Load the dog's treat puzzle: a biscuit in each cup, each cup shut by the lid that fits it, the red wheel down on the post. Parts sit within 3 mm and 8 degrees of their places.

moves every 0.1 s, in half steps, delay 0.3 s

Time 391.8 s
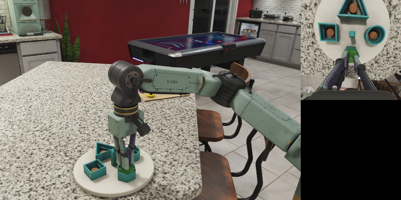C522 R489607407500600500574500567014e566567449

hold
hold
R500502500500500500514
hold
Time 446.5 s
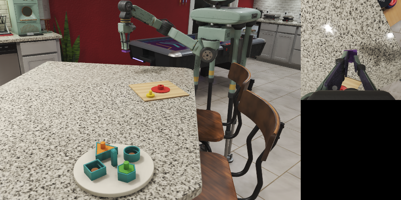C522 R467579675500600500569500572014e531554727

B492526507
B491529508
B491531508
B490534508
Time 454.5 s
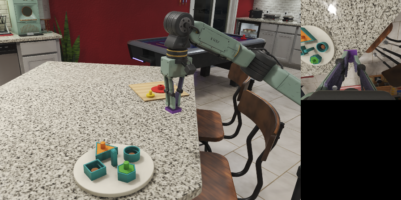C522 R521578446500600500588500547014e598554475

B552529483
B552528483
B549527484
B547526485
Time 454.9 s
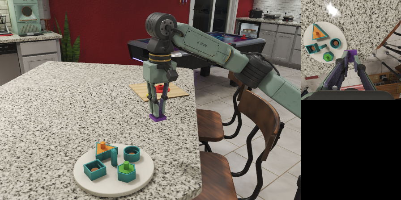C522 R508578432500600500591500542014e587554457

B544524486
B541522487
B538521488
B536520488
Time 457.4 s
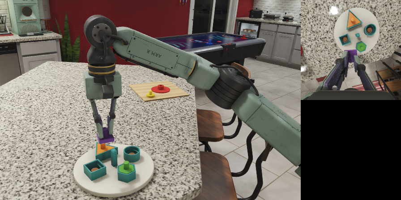C522 R476579403500600500595500531014e557554419

R478534515501474502500
R479534513501470502500
R481534512500472500500
R482536514500476500500
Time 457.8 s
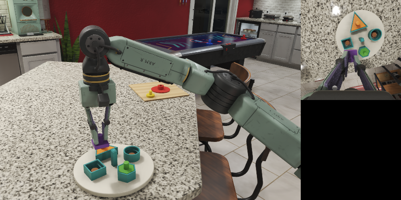C522 R470587407500600500591500542014e554559418

R485536510500484500500
R490530506
R495518504
hold
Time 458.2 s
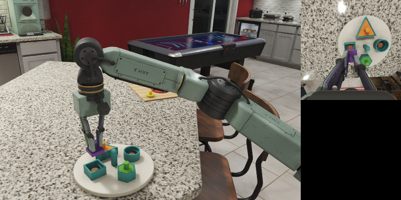C522 R467594409500600500582500557014e551563418

hold
hold
R500500500
R500504500
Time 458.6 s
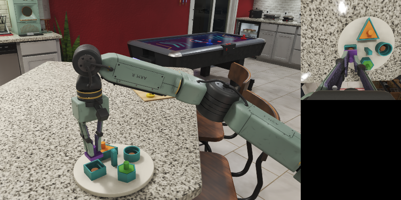C522 R466597410500600500582500557014e551564419

R500508500
R500510500
R500510500
R500510500
R500510500
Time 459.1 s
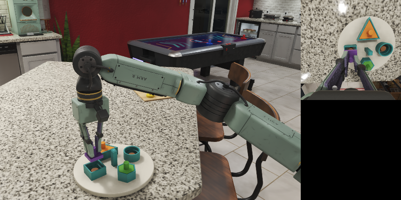C522 R466598410500600500582500557014e551565419

R500510500
R500512500
R500510500
R500510500
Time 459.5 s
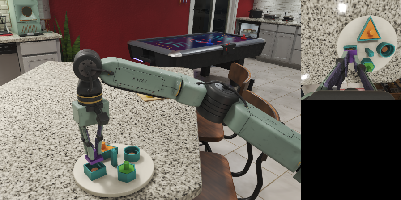C522 R466600410500600500582500557014e551566420

R500510500
R500510500
R500510500
R500510500
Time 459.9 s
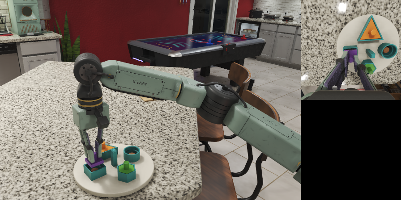C522 R466603410500600500582500557014e552567421

R500510500
R500510500
R500510500
R500510500
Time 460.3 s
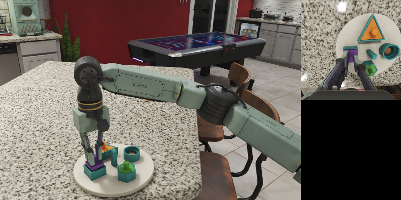C522 R466605410500600500582500557014e552568422

R500510500
R500508500
R500504500
R500502500
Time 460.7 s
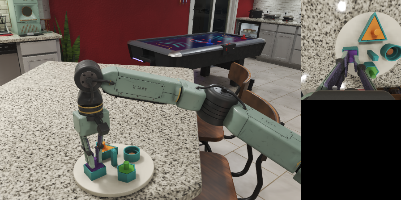C522 R466607410500600500582500557014e552569423

hold
hold
R500500500500500500514
hold
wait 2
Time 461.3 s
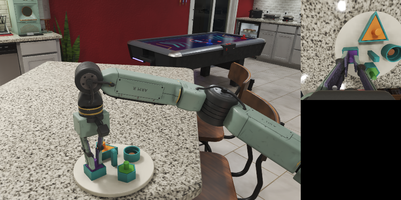C522 R466608410500600500582500557014e552570423

hold
hold
hold
hold
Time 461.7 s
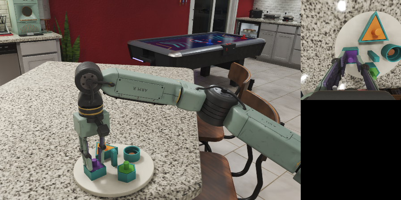C522 R466608410500600500582500557028e552570423

R500484500
R500466500
R500442500
R500426500500500500506
R507414495
R515414488
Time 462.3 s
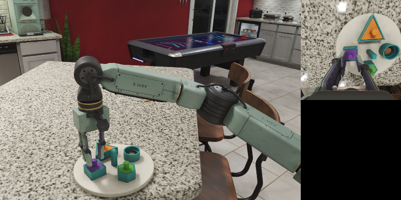C522 R466603410500600500582500557028e552568422

R525424477
R538444470
R537468473
R528488478
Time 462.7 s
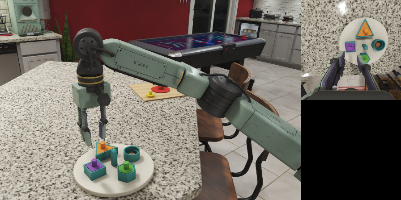C522 R468585408500600500582500557034e551559416

R516498487
hold
hold
hold
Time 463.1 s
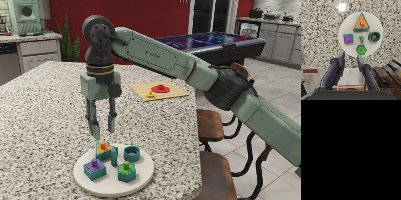C522 R475579402500600500582500557034e556555419

hold
B498499500
B496497501
B493495502
B489494503
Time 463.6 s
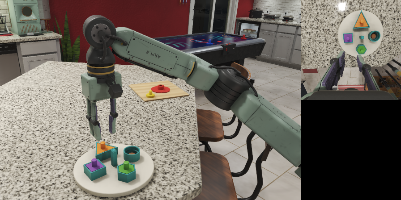C522 R475579402500600500582500557034e556555418

B486492503
B484490504
B481487505
B478485506
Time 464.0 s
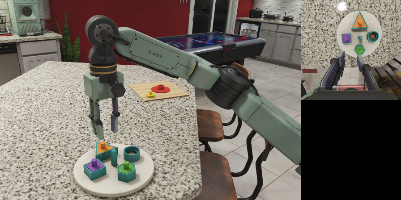C522 R477579405500600500582500558034e559555422

B475484506
B472483507
B469481508
B467479509
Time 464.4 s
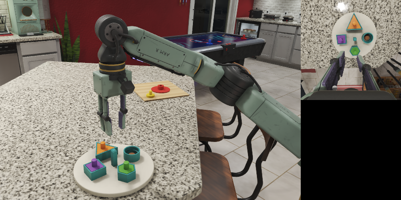C522 R482579410500600500581500559034e562555427

B464477509
B462476509
B459474510
B458473511
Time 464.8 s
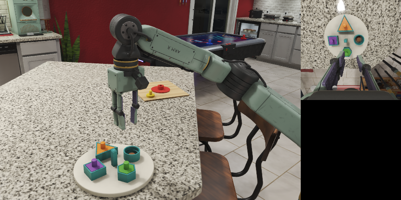C522 R491579419500600500579500561034e572555441

B455471512
B453470512
B450468513
B449467513
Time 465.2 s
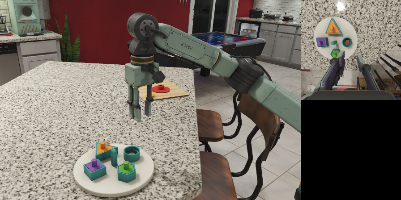C522 R500579430500600500578500563034e579555452

B447466514
B445465514
B444464514
B442463515
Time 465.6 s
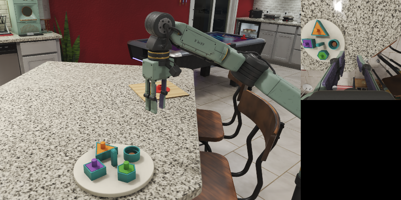C522 R514579447500600500575500566034e593555475

B442463515
B440462515
B439461515
B438460516
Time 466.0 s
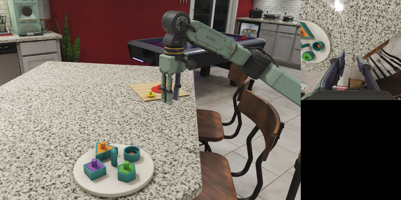C522 R527579465500600500572500570034e605555497

B437459516
B437459516
B437459516
B434458517
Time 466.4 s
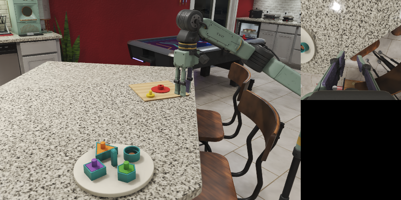C522 R538579483500600500569500573034e614555515

B436459517
B435458517
B436458516
B435458516
